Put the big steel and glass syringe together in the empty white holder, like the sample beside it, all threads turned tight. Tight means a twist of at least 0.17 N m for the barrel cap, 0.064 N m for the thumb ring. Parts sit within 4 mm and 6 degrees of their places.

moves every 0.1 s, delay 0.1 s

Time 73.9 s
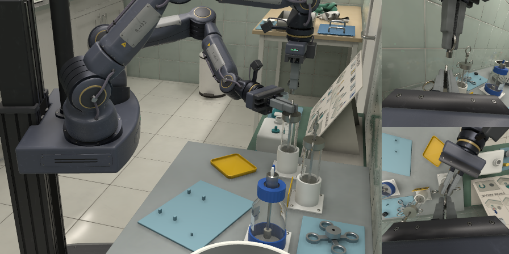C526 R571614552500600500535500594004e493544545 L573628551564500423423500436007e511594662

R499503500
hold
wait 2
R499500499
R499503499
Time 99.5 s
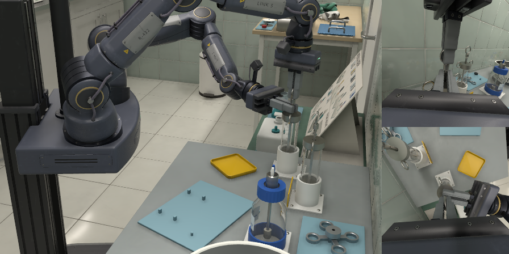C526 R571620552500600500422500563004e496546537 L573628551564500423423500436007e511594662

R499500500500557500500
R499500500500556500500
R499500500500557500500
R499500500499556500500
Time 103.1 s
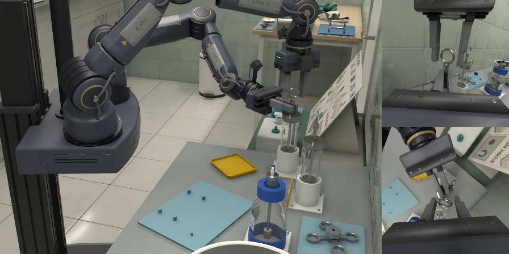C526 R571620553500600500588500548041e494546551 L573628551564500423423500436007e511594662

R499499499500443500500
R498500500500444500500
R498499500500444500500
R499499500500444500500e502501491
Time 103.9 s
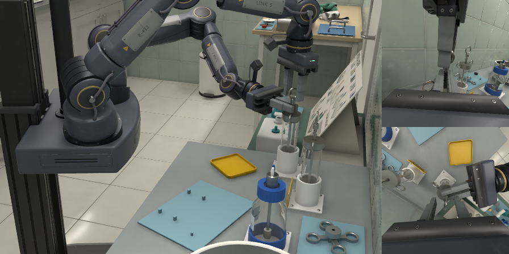C526 R571620552500600500446500584041e495546540 L573628551564500423423500436007e511594662

R499499500501442500500
R498499500501444500500
R498499500500445499500
R499499500500443499500
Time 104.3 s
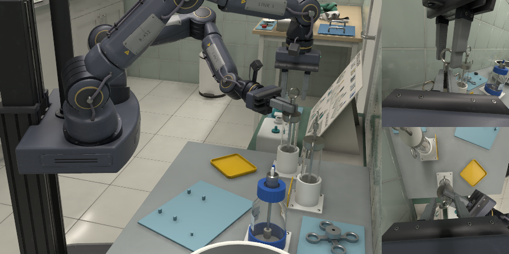C526 R571620552500600500401500516041e496547535 L573628551564500423423500436007e511594662

R499499500500444500500
R499500500500442500500
R499500500500444500500
R499499500500445500500e503505494
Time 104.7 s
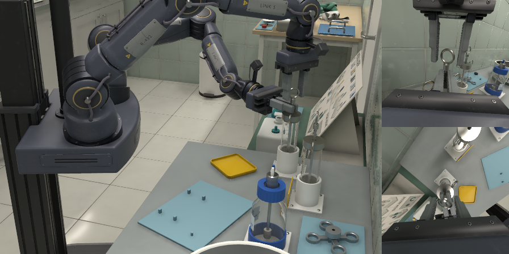C526 R571620552500600500421500439041e497548530 L573628551564500423423500436007e511594662

R499499500500453500500
R498499501500462500500
R499499500500479500500
R499499500500492499500
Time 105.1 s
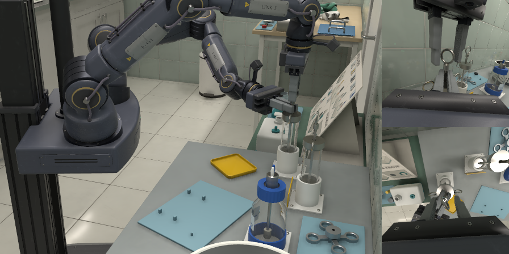C526 R571620552500600500472500404041e498549528 L573628551564500423423500436007e511594662

hold
R498499500500500500460
hold
hold
hold
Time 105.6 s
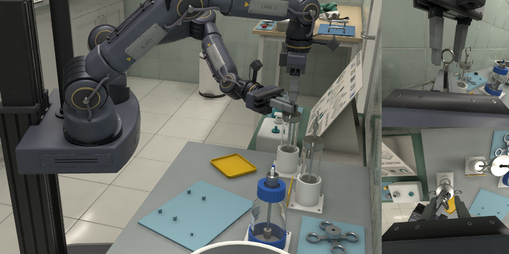C526 R571620552500600500475500403041e498549527 L573628551564500423423500436007e511594662

hold
hold
hold
hold
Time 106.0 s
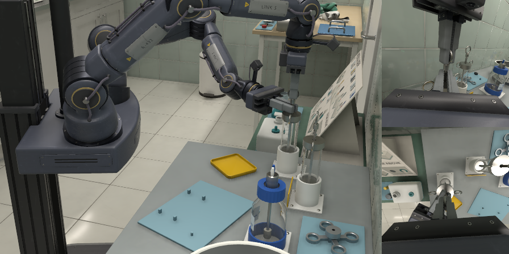C526 R571620552500600500475500403004e498549527 L573628551564500423423500436007e511594662

hold
hold
R499500500500514500500
R499500500500529500500
R499500500500542500500
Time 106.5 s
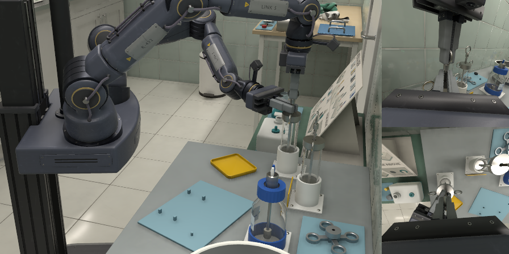C526 R571620552500600500468500405004e498549528 L573628551564500423423500436007e511594662

R499500500500550500500
R499500500500553500500
R499500500500553500500
R499500500500553500500
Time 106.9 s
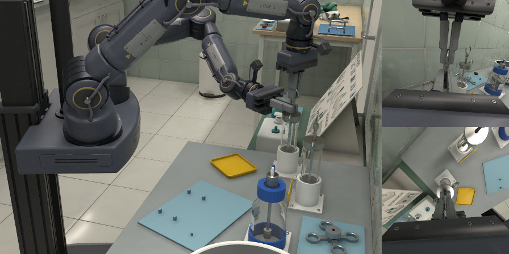C526 R571620552500600500415500447004e497548531 L573628551564500423423500436007e511594662

R499500500499554500500
R499500500499554500500
R499501500500555500500
R499502500500553500500e499500514
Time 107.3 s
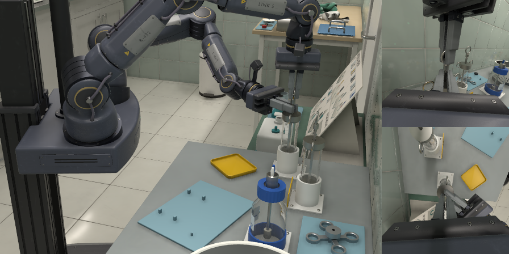C526 R571620552500600500402500521004e496547535 L573628551564500423423500436007e511594662

R499503500500554500500
R499503500500554500500
R499504500500554500500
R499505500500553500500
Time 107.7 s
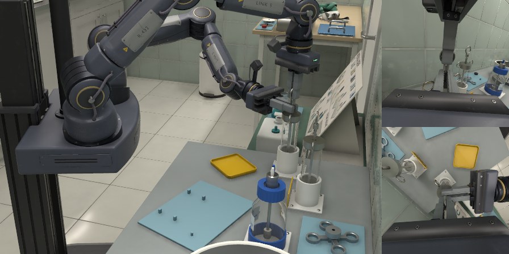C526 R571620552500600500446500584004e495546540 L573628551564500423423500436007e511594662

R499505500500553500500
R499505500500554500500
R499505500500554500500
R499505500500553500500
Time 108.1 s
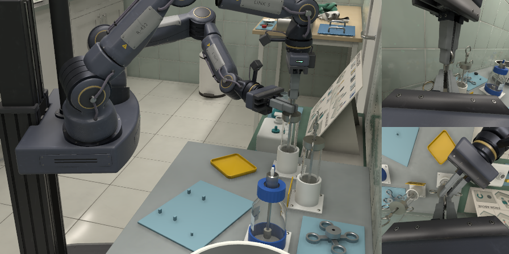C526 R571620553500600500521500598004e495546545 L573628551564500423423500436007e511594662

R499505499500553500500
R499505500500554500500
R499505500500554501500
R498505500500550501500e502505515
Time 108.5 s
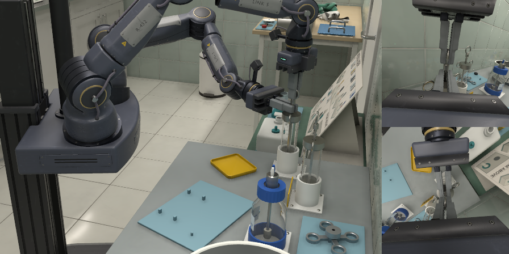C526 R572620552501600500583500556004e494546549 L573628551564500423423500436007e511594662

R498505500500544500500e501505514
R498505500500537500500e501505511 L498499500
R498505500500530500500
R499505499500523500500
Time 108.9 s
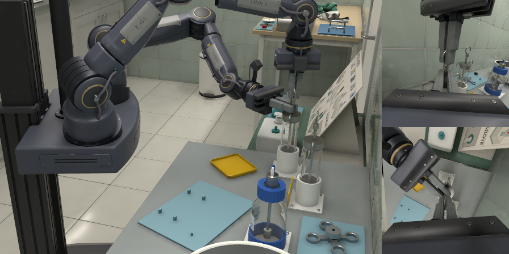C526 R571620553500600500600500495004e494547554 L573628551564500423423500436008e511594663

R499506500500517500500
R499506500500511500500
R498506500500506500500
R499506500500504500500
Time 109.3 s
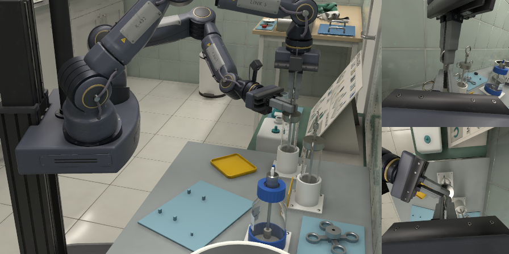C526 R571620552500600500595500470004e494548556 L573628551564500423423500436007e511594662

hold
hold
R499503500
R499501500501500500522 L499499500500500500510
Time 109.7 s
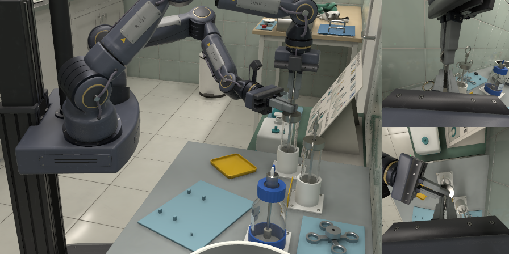C526 R571620552500600500594500466004e494548556 L573628551564500423423500436007e511594662

R499500500
hold
hold
L499499500
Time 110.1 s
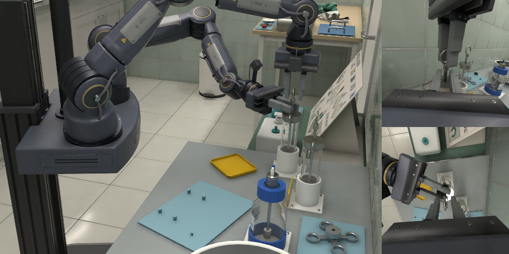C526 R572621552500600500594500466026e494548556 L573628551564500423423500436017e511594663

hold
R499498500
R499494500 L497499502
R498488499 L494499506
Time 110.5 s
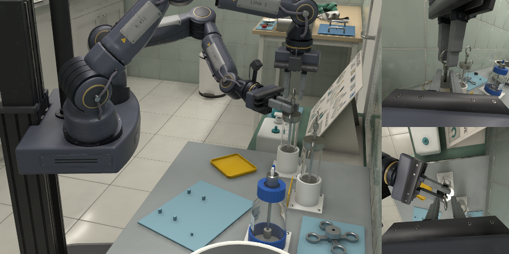C526 R572620553500600500594500466026e494548556 L573628551564500423423500436017e511594663

R496478499 L489499512
R493471500 L484500517
R484471499 L480500522
R474476497 L477499525e488498527
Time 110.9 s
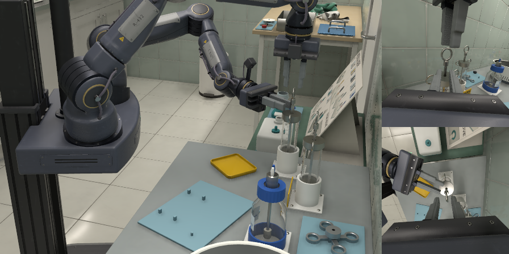C526 R570611552501600500594500466026e492545555 L568628557564500423423500436017e509592667

R473483497 L475499527
R480491498 L477499526
R489497498 L483500520
L489500512
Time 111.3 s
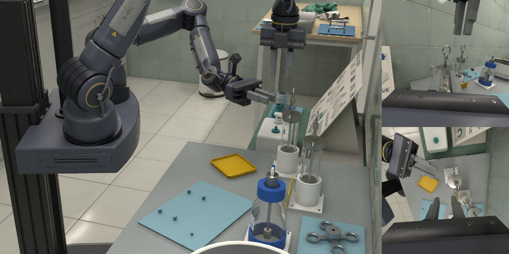C526 R561605551500600500594500466026e483537554 L559628568564500423423500436017e503590678

L494499505
L497499501
hold
hold
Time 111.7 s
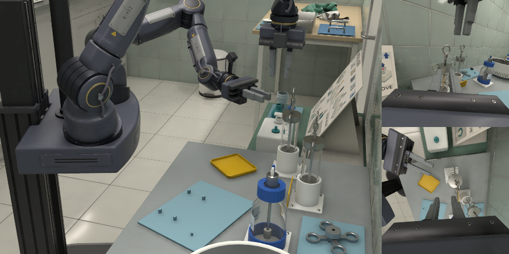C526 R560605551500600500594500466026e482537554 L557628570564500423423500436017e501589681

hold
hold
hold
hold
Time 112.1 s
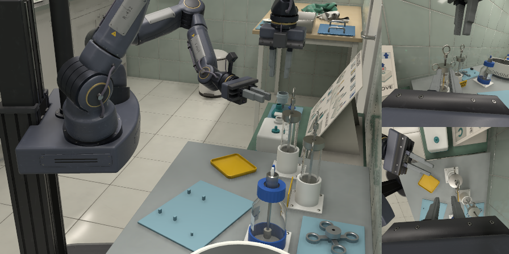C526 R560605551500600500594500466026e482537554 L557628570564500423423500436017e501589681

hold
hold
hold
hold
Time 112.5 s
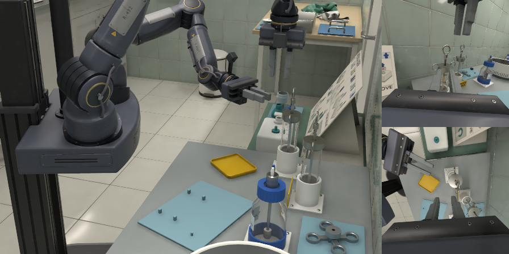C526 R560605551500600500594500466026e482537554 L557628570564500423423500436017e501589681

done
